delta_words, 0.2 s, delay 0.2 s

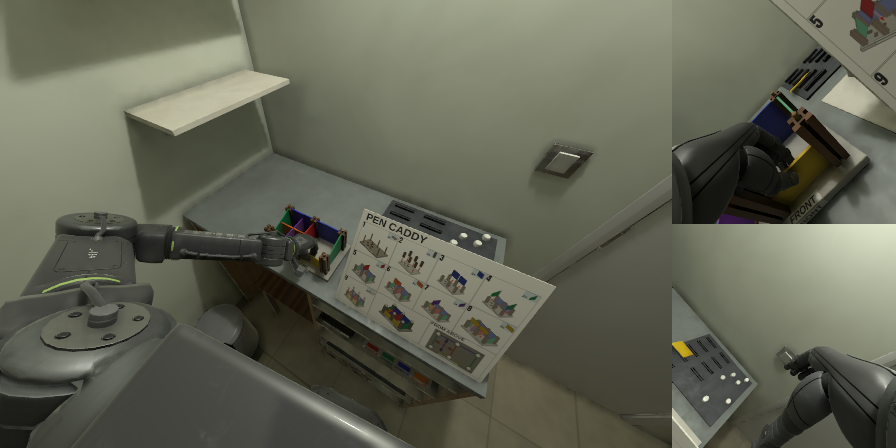R 428 111 253, 0 100 0, 39 0 92, 81, tips 13 -10 103, 18 89 104, 3 90 105, -11 90 102, -24 88 86. L -84 612 399, 4 99 11, -57 11 -81, 5, tips 14 -31 105, 21 -49 105, 7 -48 106, -8 -36 47, -18 -35 43. Base. Head 23 49. Camera 678, 0 75 66, 100 0 0

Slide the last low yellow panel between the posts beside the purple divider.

R right 0 tipaway 0 L right 3 up 52 away 2 tipnear 1 cw 4 tipleft 2 open 11t499506500i500496500m499494499r500502505l500502504
